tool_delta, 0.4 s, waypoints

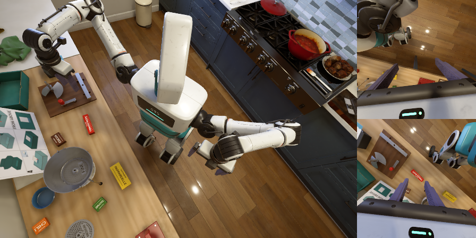R -409 731 478, 0 100 0, 90 0 -44, 56. L 224 700 125, 0 100 0, 84 0 -54, 128. Base. Camera 1089, 14 90 42, 99 -16 0

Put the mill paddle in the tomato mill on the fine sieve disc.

R500501500500500500500 L500500500500500500500 B500500491
